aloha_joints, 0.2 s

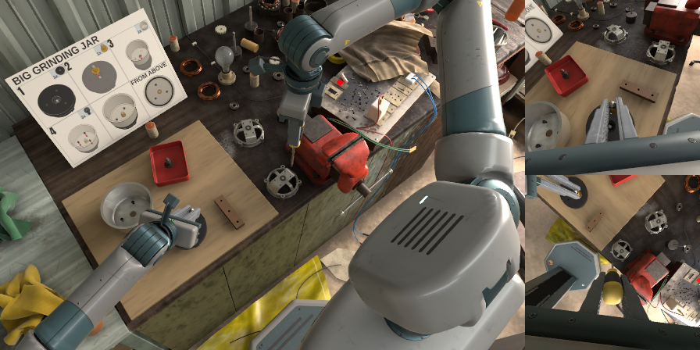R joints 115 47 -96 130 -68 89 -128, 436 -202 329, -1 0 -100, 49 -87 0, 29. L joints 66 45 -86 126 -128 52 26, 543 47 107, 32 -56 -77, -87 -50 0, 15. Torso joints 699. Base. Camera 109 201 1080, 35 -33 -88, -68 -73 0
[1.157, 0.779, -1.508, 2.194, -2.241, 0.910, 0.462, 0.12, 2.007, 0.821, -1.671, 2.272, -1.195, 1.555, -2.225, 0.23, 0.699, 0.000, 0.000, 0.000]

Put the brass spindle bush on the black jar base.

[1.150, 0.859, -1.515, 2.199, -2.201, 0.860, 0.392, 0.00, 2.007, 0.821, -1.672, 2.272, -1.196, 1.556, -2.226, 0.00, 0.699, 0.000, 0.000, 0.000]
